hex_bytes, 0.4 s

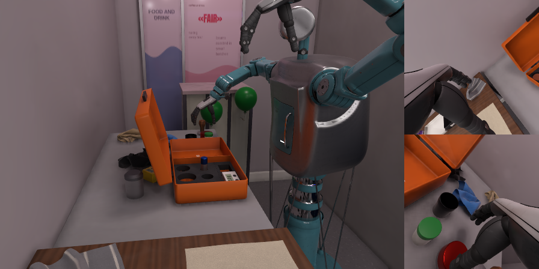R 11 429 1503, 1 100 1, -99 1 -13, 86, tips 15 -4 125, 21 97 125, 4 97 126. L 153 24 701, 0 100 0, 99 0 15, 96, tips 15 12 123, 21 -106 124, 4 -106 125. Base. Camera 1340, 0 31 95, 100 0 0

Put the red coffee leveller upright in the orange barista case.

7057489C58008008001A4800800800800800800800800800800800800800800800000800800800800800800800800800800800800
